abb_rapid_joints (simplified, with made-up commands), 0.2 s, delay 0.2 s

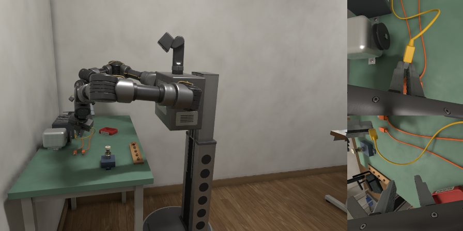R joints 107 43 -113 92 -54 47 125, 518 -214 999, -25 60 -76, 34 -68 -65, 36. L joints 99 16 -107 95 -41 4 -119, 569 -26 946, 15 -53 -83, -91 26 -33, 7. Torso joints 704. Base. Camera 434 1203 1362, -29 -93 -25, -96 28 5
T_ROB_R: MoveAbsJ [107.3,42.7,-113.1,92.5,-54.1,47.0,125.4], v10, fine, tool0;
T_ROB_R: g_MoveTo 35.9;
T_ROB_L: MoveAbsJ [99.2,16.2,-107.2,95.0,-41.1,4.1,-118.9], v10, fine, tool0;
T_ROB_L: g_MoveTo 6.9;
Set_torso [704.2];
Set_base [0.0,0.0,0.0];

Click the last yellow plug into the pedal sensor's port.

T_ROB_R: MoveAbsJ [107.7,42.6,-113.0,92.4,-54.4,47.4,125.5], v10, fine, tool0;
T_ROB_R: g_MoveTo 36.4;
T_ROB_L: MoveAbsJ [95.6,13.5,-107.1,97.8,-27.0,-3.3,-130.8], v300, fine, tool0;
T_ROB_L: g_MoveTo 0.0;
Set_torso [700.3];
Set_base [-0.1,0.0,0.0];
